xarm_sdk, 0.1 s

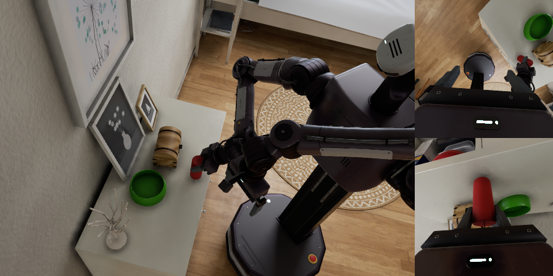R 394 -311 94, 36 -46 -81, 78 62 0, 47. L 442 -41 363, 0 0 -100, 0 -100 0, 110. Camera 824 205 1190, -39 -44 -81, -84 53 12
right.set_servo_cartesian([394.3, -310.7, 94.4, 180.0, 35.8, 128.3])
right.set_gripper_position(364)
left.set_servo_cartesian([441.9, -40.8, 363.3, -179.9, 0.1, 0.0])
left.set_gripper_position(850)

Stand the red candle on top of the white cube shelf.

right.set_servo_cartesian([396.2, -307.0, 84.4, 179.8, 35.8, 128.3])
right.set_gripper_position(288)
left.set_servo_cartesian([441.8, -40.9, 363.2, -179.9, 0.1, 0.0])
